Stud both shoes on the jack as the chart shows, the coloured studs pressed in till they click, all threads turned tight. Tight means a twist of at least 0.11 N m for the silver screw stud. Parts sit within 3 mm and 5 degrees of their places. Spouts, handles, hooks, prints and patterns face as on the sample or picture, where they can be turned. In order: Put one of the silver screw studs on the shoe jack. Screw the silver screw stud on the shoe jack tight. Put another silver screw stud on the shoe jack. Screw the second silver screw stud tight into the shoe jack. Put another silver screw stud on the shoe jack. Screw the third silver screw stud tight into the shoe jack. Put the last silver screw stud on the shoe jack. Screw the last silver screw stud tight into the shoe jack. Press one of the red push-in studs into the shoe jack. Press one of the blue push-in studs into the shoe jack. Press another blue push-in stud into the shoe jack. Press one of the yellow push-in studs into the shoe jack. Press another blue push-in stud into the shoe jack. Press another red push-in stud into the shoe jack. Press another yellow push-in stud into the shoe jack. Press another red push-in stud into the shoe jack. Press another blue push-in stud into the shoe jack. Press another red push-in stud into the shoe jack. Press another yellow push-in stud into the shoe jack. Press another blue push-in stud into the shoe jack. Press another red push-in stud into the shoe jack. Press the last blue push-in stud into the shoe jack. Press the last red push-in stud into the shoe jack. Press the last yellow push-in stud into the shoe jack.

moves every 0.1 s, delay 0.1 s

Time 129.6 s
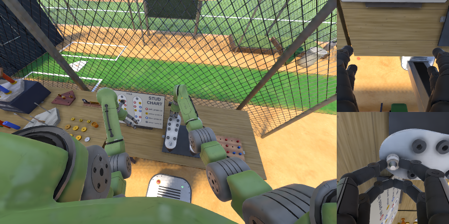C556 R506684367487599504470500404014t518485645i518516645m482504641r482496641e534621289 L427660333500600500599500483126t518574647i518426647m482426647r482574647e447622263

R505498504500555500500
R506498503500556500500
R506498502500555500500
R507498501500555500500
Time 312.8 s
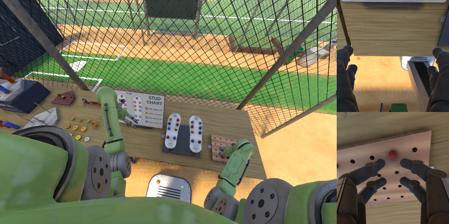C556 R601714300504599513405500533023t519480646i518520647m482520646r482480646e549647233 L427659334500600500599500483126t518574647i518426647m482426647r482574647e447622264

hold
hold
R500507500
R500514500
R500516500
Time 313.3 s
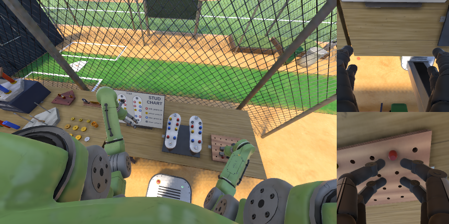C556 R601715300505599513405500533023t519480646i518520647m482520646r482480646e549647233 L427659334500600500599500483126t518574647i518426647m482426647r482574647e447622264

R500512499
R500506499
hold
hold
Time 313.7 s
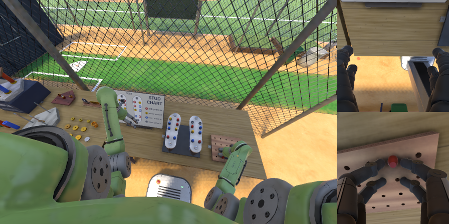C556 R601720300505599513405500533023t519480646i518520647m482520646r482480646e549647233 L427659334500600500599500483126t518574647i518426647m482426647r482574647e447622264

Rt500502500i500497500m500498500r500502500
R500500499t500504500i500495500m500495500r500504500
Rt500504500i500495500
Rt500504500i500495500m500495500r500504500
Rt500504500i500495500m500495500r500504500
